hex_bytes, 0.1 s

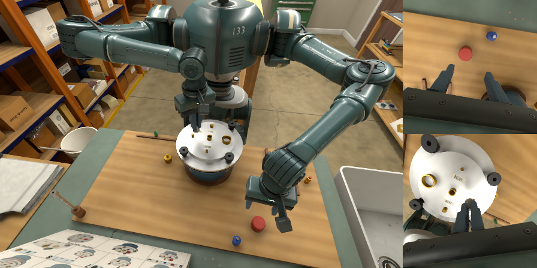R -21 430 434, 0 100 0, -87 0 -50, 6. L 164 531 204, 1 100 1, -97 0 25, 61. Base. Camera 676, -1 74 68, 100 1 0

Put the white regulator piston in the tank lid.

88070C7B2800800800FFF8157D48C181380372771E800800800
